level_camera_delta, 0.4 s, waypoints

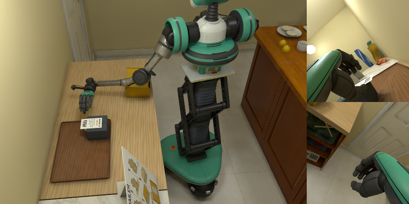R 263 1114 1979, 0 100 0, -100 0 5, 10, tips 15 35 124, 21 59 125, 4 60 125, -12 60 121, -27 62 109. L -387 1136 1210, 2 53 -85, -1 85 53, 37, tips 15 -21 124, 21 -73 126, 4 -73 125, -12 -73 121, -27 -75 109. Base. Camera 2126, 0 66 75, 100 0 0

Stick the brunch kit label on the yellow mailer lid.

R501500500500500500501t499500500i500500500m500500500r500501500 L501529453499500500499t500500500i500501500m500499500r500500500l500499500
